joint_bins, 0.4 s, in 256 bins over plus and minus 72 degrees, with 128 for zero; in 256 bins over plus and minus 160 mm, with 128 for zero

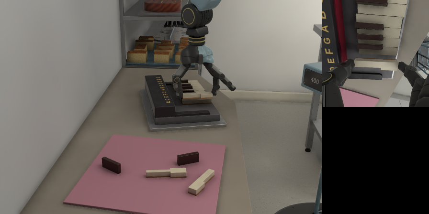R joints 5 33 -40 124 35 36 124, 464 -327 99, -2 0 -100, -97 24 3, 105, tips 0 -62 176, 30 126 155, 0 66 179, -30 126 156. Torso joints 489. Base. Camera 1117 880 610, -36 -85 -39, -92 39 0

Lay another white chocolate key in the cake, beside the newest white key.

132 132 133 128 133 124 124 151 128 128 128 128 128 128 128 128 128 128 128 128 128 128 128 128
